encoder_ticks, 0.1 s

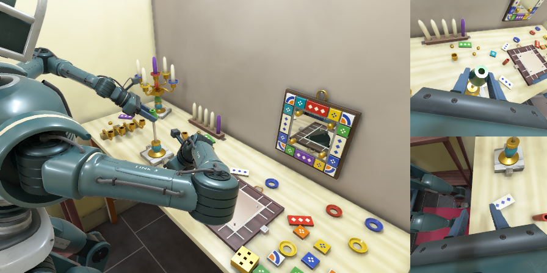R joints 80 52 -100 108 -66 50 -62, 393 -101 117, -14 62 -77, 98 21 0, 49. L joints 92 59 -106 126 39 -43 -119, 492 140 203, 66 -39 -64, -50 -87 1, 39. Torso joints 406. Base. Camera 2 -711 707, 57 63 -53, 74 -67 1
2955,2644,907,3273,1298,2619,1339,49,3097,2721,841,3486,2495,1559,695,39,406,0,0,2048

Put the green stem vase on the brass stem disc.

2955,2644,907,3272,1298,2619,1339,49,3031,2711,836,3464,2409,1579,732,34,406,0,0,2048
